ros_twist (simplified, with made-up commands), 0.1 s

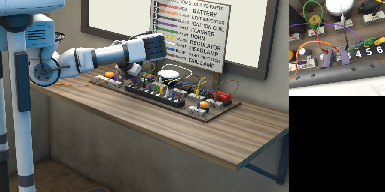R 753 272 59, 60 22 -77, 35 -94 0, 23. Base. Camera -218 -1372 727, 49 80 -36, 86 -51 5

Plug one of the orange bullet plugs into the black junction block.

twist: {linear: {x: -0.011, y: -0.006, z: 0.022}, angular: {x: 0.00, y: 0.00, z: 0.00}}
gripper: {position: 0.023}
cmd_vel: {linear: {x: 0.000, y: 0.000}, angular: {z: 0.00}}
